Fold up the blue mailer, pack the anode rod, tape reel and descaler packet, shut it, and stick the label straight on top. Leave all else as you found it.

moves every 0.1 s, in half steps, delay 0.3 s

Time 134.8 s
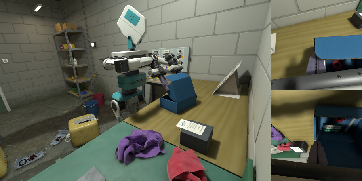C519 R553578451537574443586496551002e478527433 L595578481541574447423497436002e607552576

Re502496500
R500502500
L498502500502500500500
hold
hold
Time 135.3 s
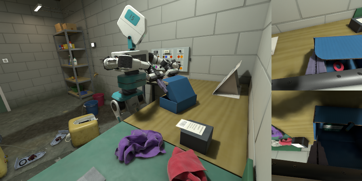C519 R552582453543562434585495552002e483524436 L593582483547562437423495437002e606557584

L500502500502500500516
hold
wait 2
L495498505
L477488530506502501500
L464478554514504501500
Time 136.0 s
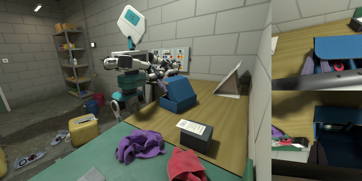C519 R552582453543562434585495552002e483524436 L593582483548562438423495436018e606557583

L470478547516502501500
L488484528514502503500
L515490526509504506500
L538492535507508506500
L546488534504514501500
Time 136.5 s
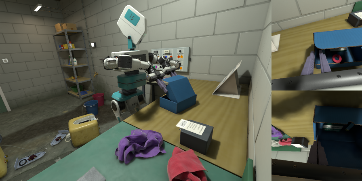C519 R552582453543562435585495552002e483524436 L588579491546567441422499438018e606554583

L546480524499518494500
L533468507499522485500
L518458492501526478500
L512454484507528477500
L512454484514528481500
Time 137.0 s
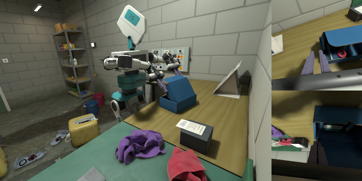C519 R552582453543562435585495552002e483524436 L596574500539571441416502446018e606546602

L512454484517528485500
L512454484519528486500
L510454484519528486500
L510456484519528486500
L508458483521528486500e511472459
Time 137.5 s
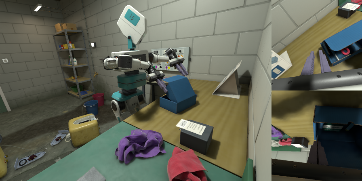C519 R552582453543562435585495552002e483524436 L600562496535569437407522471018e607541602

L504464480521528486540
L492474478519528486540
L481488473519528486540
L471498471519528486540
L464504470519528486540
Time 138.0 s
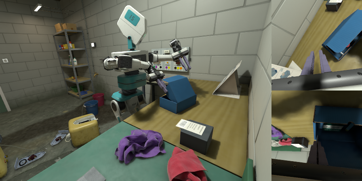C519 R552582453543562435585495552002e483524436 L602550492528577443407537503018e610534590

L462504469519528486519
L464506468519528486500
L462506467519528488500
L462504467519528488500
L462506467519528486500e484462450
